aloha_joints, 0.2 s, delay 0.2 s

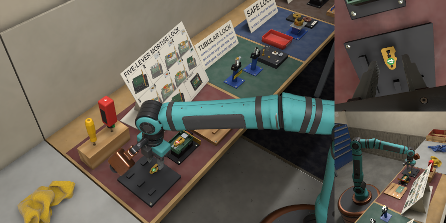R joints -24 4 101 0 75 -63, 635 258 60, 0 -1 -100, -100 5 0, 38. Base. Camera 143 780 1014, 45 -55 -70, -79 -62 -3
[-0.425, 0.068, 1.770, -0.007, 1.303, -1.092, 0.35, 0.000, 0.000, 0.000]

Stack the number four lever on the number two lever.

[-0.424, 0.070, 1.783, -0.003, 1.282, -1.090, 0.35, 0.000, 0.000, 0.000]
